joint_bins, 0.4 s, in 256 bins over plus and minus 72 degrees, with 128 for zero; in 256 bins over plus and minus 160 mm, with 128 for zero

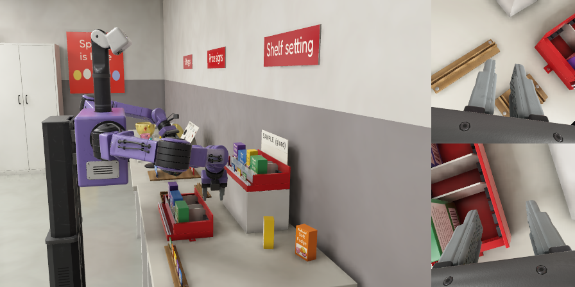R joints 92 58 75 118 83 60 -43, 448 -103 150, 7 49 -87, 99 -14 0, 54. L joints 61 119 108 119 123 58 -79, 401 431 249, 49 -50 -71, -71 -70 0, 20. Torso joints 786. Base. Camera 104 -1560 628, 23 96 -18, 97 -24 0

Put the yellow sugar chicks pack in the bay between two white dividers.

132 125 126 101 133 142 107 146 128 128 128 128 128 128 128 55 128 128 128 128
